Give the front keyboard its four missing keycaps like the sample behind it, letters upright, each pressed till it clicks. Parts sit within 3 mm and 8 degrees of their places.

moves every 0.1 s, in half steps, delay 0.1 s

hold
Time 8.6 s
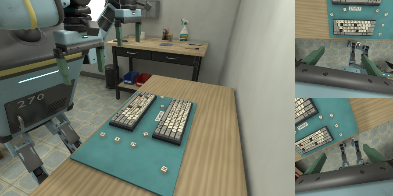C529 R456547363500600500445500417110e415509301 L482537434500600500445500417110e461497506

Re506510500
Re515524498
Re521534498
hold
hold
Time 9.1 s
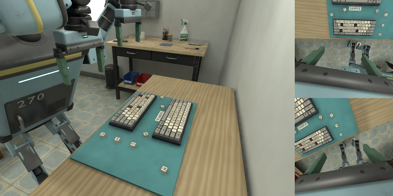C529 R456547363500600500445500417110e418513300 L482536434500600500445500417110e461497506

hold
hold
B499496497
R500500500 B498489492
B496482487
B495477483
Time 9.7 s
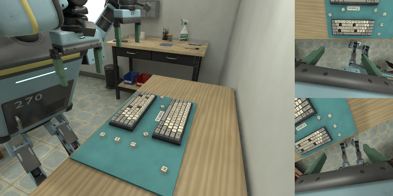C529 R453547360500600499444500417110e416514298 L480537431500600500443500418110e461497504

B494473479
B493469476
B493467475
B493466475
B493467475
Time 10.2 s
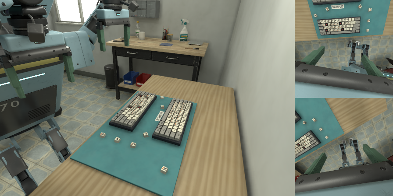C529 R436547342500600500437500423110e395514285 L469537410500600500436500423110e457497486

B493469476
B493472478
B494476481
B496481485
B498487490
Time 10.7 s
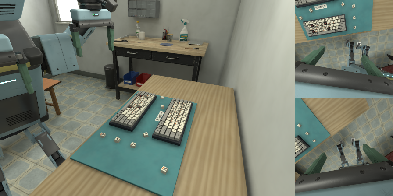C529 R418547326501600500430500428110e372514272 L457536391500600500430500428110e451497467

B499493495
hold
hold
hold
hold
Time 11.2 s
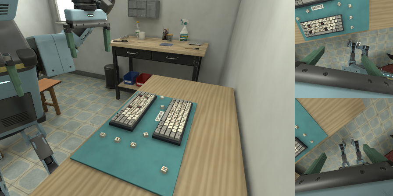C529 R416547324500600500429500429110e367514270 L455537389500600500429500429110e449497463

hold
hold
hold
L514512487500500500460
L529528471500500500460
L543540458500496500460
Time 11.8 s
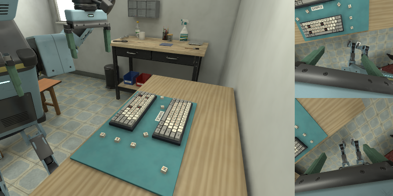C529 R416547324500600500429500429110e367514270 L456537388500600500429500429105e450497462

L552548449500494500460
L558554444500494500460
L562558439500492500460
L564558437498492499500
L565560436498492499500e545510432
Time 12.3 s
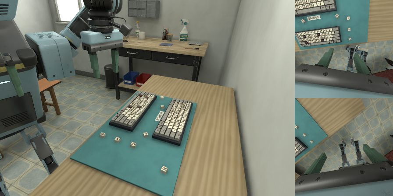C529 R416547324500600499429500429110e367514270 L471551374499600501433500426053e457493448

L565560436498492499500e551522432
L565560436498492499500e551532432
L563560435498492499500e547536432
L562560437499492498500e545542432
L564558437499490498500e542546433
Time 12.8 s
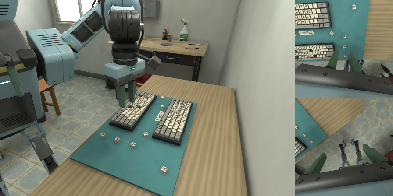C529 R416547324500600500429500429110e367514270 L489567357499600500439500421030e471499429

L564558437498490499500e542558433
L564560437498492499500e540566435
L561564441500492500500e534570435
L556566445500490500500e527570435
L547566453498492499500e521568448
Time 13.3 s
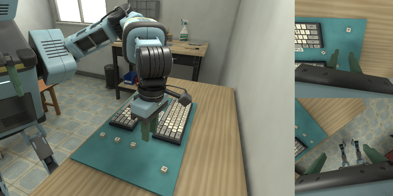C529 R416547324500600499429500429110e367514270 L506583340500600501445500416030e481515410

L535560464498494499500e512552460
L523554478498494499500e506538471
L512540487e504526485
L506524495e505520497
L502512499
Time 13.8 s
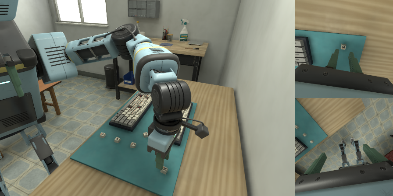C529 R416547324500600500429500429110e367514270 L515599331499600500450500413030e485529400

L502506501500498500500
hold
hold
L504508501
L510520503
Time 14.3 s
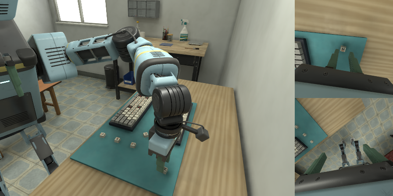C529 R416547324500600500429500429110e367514270 L515600331500600500451500413030e485530400

L508526502
L502524501
L500516500
L500510500
hold
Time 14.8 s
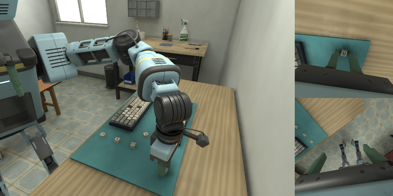C529 R416547324500600500429500429110e367514270 L516606331500600500451500413030e486533399

hold
hold
L500500500500500500470
hold
hold
hold
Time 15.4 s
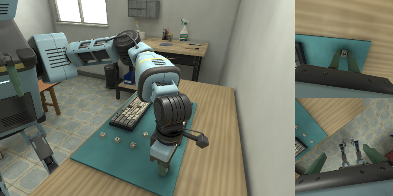C529 R416547324500600500429500429110e367514270 L516606331500600500451500413017e486533399

hold
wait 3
L500498500
L500488500
L500468500
L496452505
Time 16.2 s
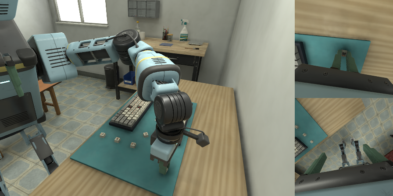C529 R416547324500600500429500429110e367514270 L517604331500600500451500413015e486532399

L488446528
L479448552500498500500
L469462578500496500500
L462478593500494500500
L461490599502494501500
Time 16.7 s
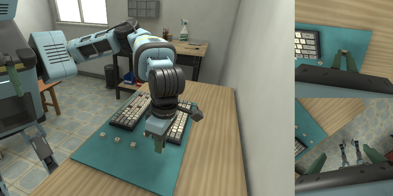C529 R416547324500600500429500429110e367514270 L512592342500600500452500412015e485524413

L458496600502496501500e491516608
L459498598502496501500e486524606
L460500601502494501500e479532606
L460500603502494501500
L460500601502494501500
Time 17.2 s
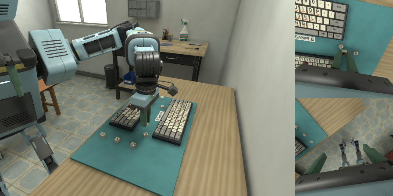C529 R416547324500600500429500429110e367514270 L500591369500600500456500410015e481528443

L460500603502494501500
L460500601
L461504597501496502500
L464510589501494502500
L470516575
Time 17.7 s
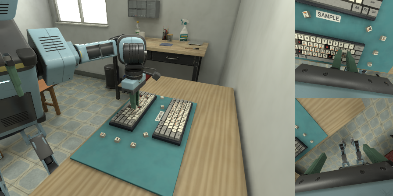C529 R416547324500600500429500429110e367514270 L488591396500600499460499408015e469549469

L477518558502496501500
L486520535
L492520519
L498512508
hold
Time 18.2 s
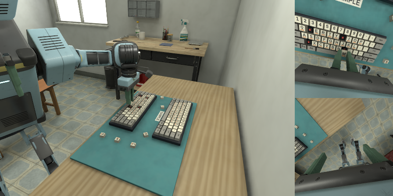C529 R416547324500600500429500429110e367514270 L482596408500600499462499407015e459566478

hold
L502508494
L502516492500502500500
L502518494
L502514499
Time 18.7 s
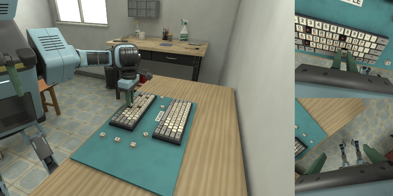C529 R416547324500600500429500429110e367514270 L483598408499600500462500408015e459565478

L500508500
L500504500
L500502500
hold
hold
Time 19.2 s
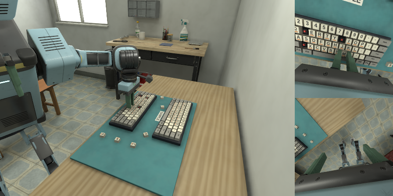C529 R416547324500600500429500429110e367514270 L483601407500600500462499408015e458566478

L500500500500500500510
L500500500500500500508
hold
hold
L500496500
L500488500
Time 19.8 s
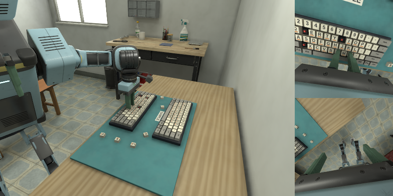C529 R416547324500600500429500429110e367514270 L483601407500600500462499408023e458566478

L500488500
L500494500
hold
hold
L500502500500500500477
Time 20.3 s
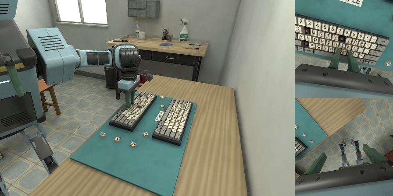C529 R416547324500600500429500429110e367514270 L483599408500600500462499408023e459566478

L498504499
L498508499
L500512500
L500516500
L500518500
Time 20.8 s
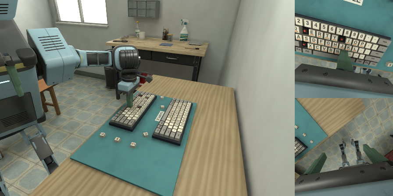C529 R416547324500600500429500429110e367514270 L483601407500600499462499408000e458566478

L500522500
L500524500502500501500
L500524500
L500520500
L500496500
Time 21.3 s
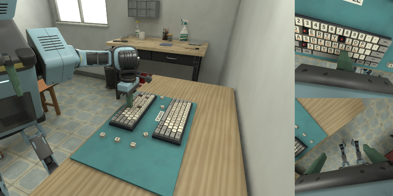C529 R415547324500600500429500429110e367514270 L483601407501600500462501408000e459566478

L500470500
L501452498
L498452499
L500472500
L500490500
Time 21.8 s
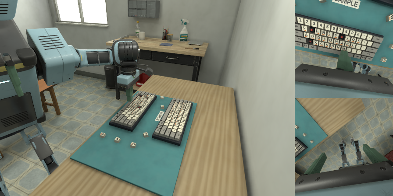C529 R416547324500600500429500429110e367514270 L482592407500600500462500408000e461563477

hold
L500500500
L501500496500500500530
L511500478500498500500
L521500456500494500500
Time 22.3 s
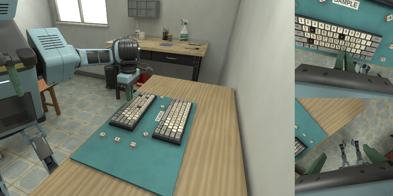C529 R416547324500600500429500429110e367514270 L483592407500600500462500408013e461563476

L529500436500482500500
L534500420498470499500
L539500409498460499500e552408428
L543500402498452499500e549412412
L541508404498450501500
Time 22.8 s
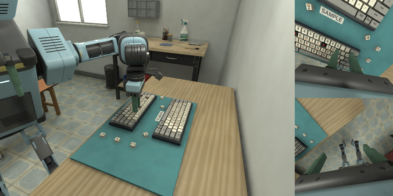C529 R416547324500600499429500429110e367514270 L492591387500600501487501401030e473542464

L538514413498452499500
L528526431498460499500
L520534452498468499500
L512532474498478499500
L505524489500488500500
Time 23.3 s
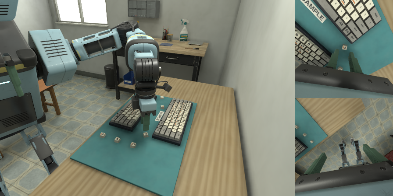C529 R416547324500600500429500429110e367514270 L501597368500600500525500403030e482528442

L501512498
hold
L500500500498500499500
hold
L500502500
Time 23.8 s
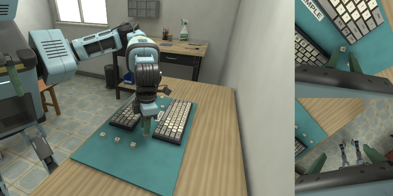C529 R416547324500600500429500429110e367514270 L501600368500600500528500404030e482528440

L501516504
L504528507
L502530507
L501526502
L500518500
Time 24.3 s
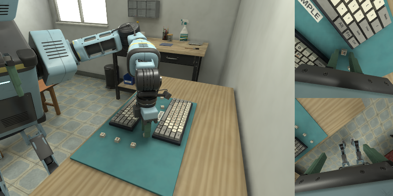C529 R416547324500600500429500429110e367514270 L501605369500600500528500404030e483530440

L500508500
L500504500
hold
hold
hold
L500500500500500500470
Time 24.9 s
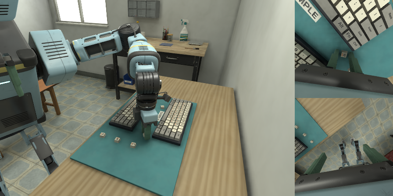C529 R416547324500600500429500429110e367514270 L501607369500600500528500404030e483531440

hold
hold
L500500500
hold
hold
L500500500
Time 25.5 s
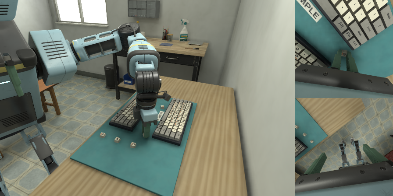C529 R416547324500600500429500429110e367514270 L501606369500600500528500404015e483530440

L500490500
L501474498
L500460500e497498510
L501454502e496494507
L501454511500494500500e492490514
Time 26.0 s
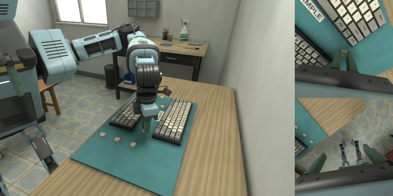C529 R416546324500600500429500429110e367514270 L501600369500600500528500404015e482530441

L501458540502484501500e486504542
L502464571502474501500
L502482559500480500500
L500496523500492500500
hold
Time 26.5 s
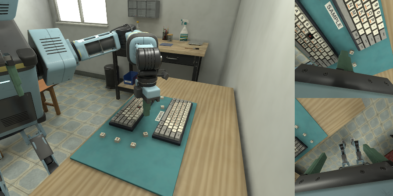C529 R416547325500600499429500429110e367514270 L502591380500600499542499409000e478532453

hold
L498500485500502500526
L499500468500504500500
L499508454500508500500
L498520451500514500500
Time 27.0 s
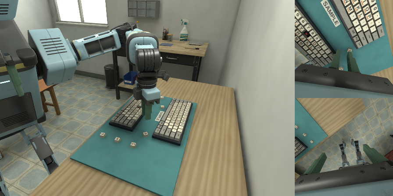C529 R416547324500600500429500429110e367514270 L501591375500600500540500408026e479530450

L498530464500516500500
L499534481500514500500
L500530494500510500500
L499520498500506500500
hold
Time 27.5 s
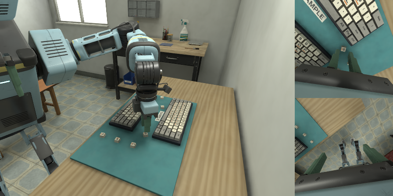C529 R416547324500600500429500429110e367514270 L501599369500600501529501404026e482528441

L500502500
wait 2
L501500502
L501504504
L501514502
L502526501
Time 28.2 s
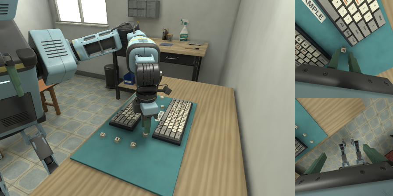C529 R416547324500600500429500429110e367514270 L501600369500600501528501404026e482529441

L500530500
L499526502
L500516500
L500508500
L500504500
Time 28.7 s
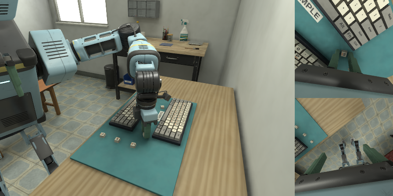C529 R416547324500600500429500429110e367514270 L501606369500600501528501404026e483530440

hold
hold
hold
L500500500500502500474
hold
hold
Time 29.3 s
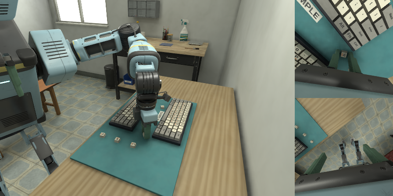C529 R416547324500600500429500429110e367514270 L501607369500600501528501404019e483531440

hold
hold
hold
L500500500
L500490500
L500474500
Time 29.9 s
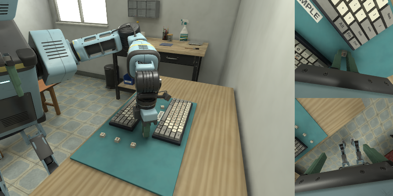C529 R416547324500600500429500429110e367514270 L501606369500600501527501404015e483530440

L500460500
L499454502500498500500
L501452511500494500500e492496519
L501458538500484500500e487512544
L503466570500474500500
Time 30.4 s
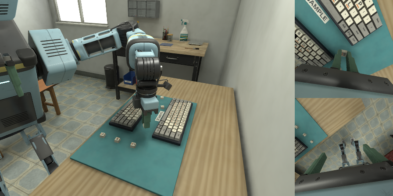C529 R416547324500600500429500429110e367514270 L501595371500600500531500405015e481528443

L503478590500464500500
L502490601502458501500
L503496605502456501500
L503498605502456501500
L502500607502456501500
